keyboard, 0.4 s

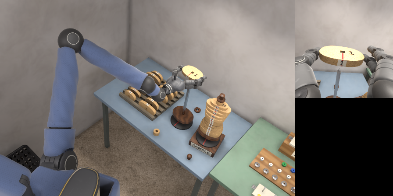R 332 1205 1330, 74 0 67, 67 -10 -74, 131, tips 0 -79 176, 15 81 178, -15 68 179. Base. Camera 1645, 5 73 68, 100 -7 0

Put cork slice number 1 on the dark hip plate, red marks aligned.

> f26 w2 e1 x15
